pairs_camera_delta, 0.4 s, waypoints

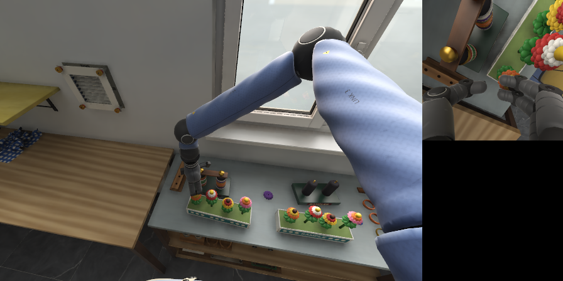R -84 222 859, 0 71 71, 27 68 -68, 20, tips 0 -22 158, 15 21 160, -15 20 160. Base. Head 10 45. Camera 1664, 0 -70 -71

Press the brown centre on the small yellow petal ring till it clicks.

position x=+0 y=+11 z=+10 rotation rx=+0.1 ry=+0.0 rz=+0.0 grip=-1 thumb thumb_x=+0 thumb_y=-1 thumb_z=+0 index index_x=+0 index_y=+0 index_z=+0 middle middle_x=+0 middle_y=+1 middle_z=+1 | base forward=+0 left=+0 turn_left=+0.0 | head pan=-0.1 tilt=+0.0
